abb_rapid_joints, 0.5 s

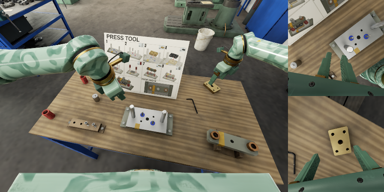R joints 87 44 -99 56 -112 88 -43, 576 -404 82, 1 1 -100, 48 -88 -1, 80. L joints 86 39 -84 126 -136 99 -5, 399 93 183, 19 -19 -96, -86 -50 -7, 22. Torso joints 382. Base. Head 0 54. Camera 125 0 549, 59 0 -81, 0 -100 0
T_ROB_R: MoveAbsJ [87.2,43.7,-99.0,55.8,-111.9,88.3,-42.7], vmax, fine, tool0;
T_ROB_R: g_MoveTo 80.0;
T_ROB_L: MoveAbsJ [86.3,39.4,-84.2,125.7,-135.9,98.7,-4.7], vmax, fine, tool0;
T_ROB_L: g_MoveTo 22.4;
Set_torso [381.8];
Set_base [0.0,0.0,0.0];
Set_head [0.0,54.0];

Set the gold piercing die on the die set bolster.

T_ROB_R: MoveAbsJ [84.9,39.7,-99.3,48.3,-111.5,87.0,-44.7], vmax, fine, tool0;
T_ROB_L: MoveAbsJ [73.0,65.2,-75.7,132.1,-132.5,78.1,-3.1], vmax, fine, tool0;
Set_base [0.0,-0.2,0.0];
